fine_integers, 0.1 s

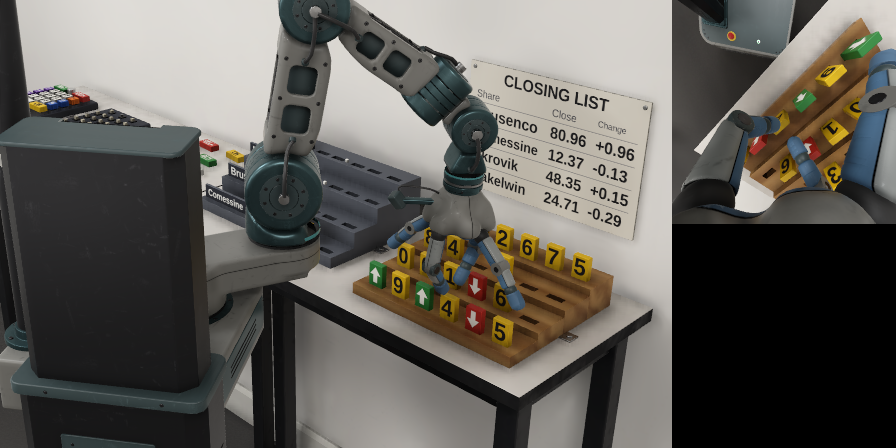R 238 -386 45, 4 5 -100, 82 -57 0, 21, tips 0 -20 158, 124 0 138, 0 20 157, -124 0 138. Base. Camera -1149 -449 764, 90 16 -41, 18 -98 1
23768,-38574,4463,-27617,-14370,-849,2083,0,-2012,15760,12385,0,13777,0,1971,15731,-12387,0,13775,0,0,0

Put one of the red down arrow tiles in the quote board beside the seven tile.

21136,-41870,3952,-27671,-14363,-771,2110,0,-2062,15730,12390,0,13770,0,1960,15734,-12390,0,13770,2,0,-2
